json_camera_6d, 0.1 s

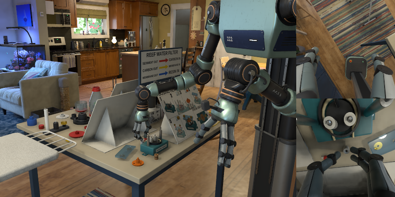R -30 200 1386, -1 97 25, -70 17 -69, 22, tips 0 -20 146, 12 19 146, -12 19 147. L 175 144 748, -33 93 13, -31 -24 92, 126, tips 0 75 145, 12 -74 147, -12 -74 147. Base. Camera 1386, 1 -97 -25
{"right": {"position": [-0.030, 0.200, 1.386], "rotation": [0.713, 0.178, -0.678, -0.701, 0.173, -0.692], "gripper": 0.022, "thumb": [0.000, -0.020, 0.146], "index": [0.012, 0.019, 0.146], "middle": [-0.012, 0.019, 0.147]}, "left": {"position": [0.175, 0.144, 0.748], "rotation": [-0.891, -0.266, -0.368, -0.309, -0.241, 0.920], "gripper": 0.126, "thumb": [0.000, 0.075, 0.145], "index": [0.012, -0.074, 0.147], "middle": [-0.012, -0.074, 0.147]}, "base": [0.000, 0.000, 0.000]}

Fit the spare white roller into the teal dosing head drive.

{"right": {"position": [-0.030, 0.202, 1.386], "rotation": [0.715, 0.177, -0.676, -0.699, 0.173, -0.694], "gripper": 0.023, "thumb": [0.000, -0.020, 0.146], "index": [0.012, 0.019, 0.146], "middle": [-0.012, 0.020, 0.147]}, "left": {"position": [0.175, 0.144, 0.748], "rotation": [-0.891, -0.265, -0.368, -0.309, -0.241, 0.920], "gripper": 0.126, "thumb": [0.000, 0.075, 0.145], "index": [0.012, -0.074, 0.147], "middle": [-0.012, -0.074, 0.147]}, "base": [0.000, 0.000, 0.000]}
